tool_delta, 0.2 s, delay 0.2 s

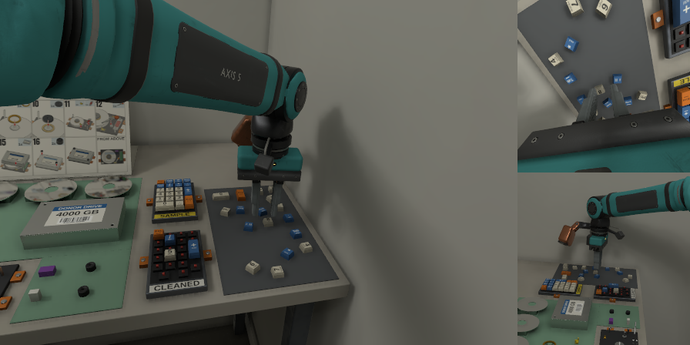R 35 338 523, 0 100 0, -100 0 -8, 24. Camera 379, 3 45 89, 100 -7 0

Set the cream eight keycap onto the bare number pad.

R492489526500500481500
